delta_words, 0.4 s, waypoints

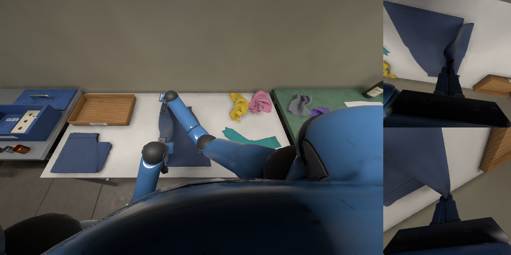R -185 677 606, -34 75 57, -91 -42 0, 6. L -126 613 246, 0 88 47, -100 0 0, 7. Base. Head -15 60. Camera 821, 0 87 50, 100 0 0

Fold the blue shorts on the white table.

R left 24 tipaway 0 open 1 L right 0 open 1 B495478500
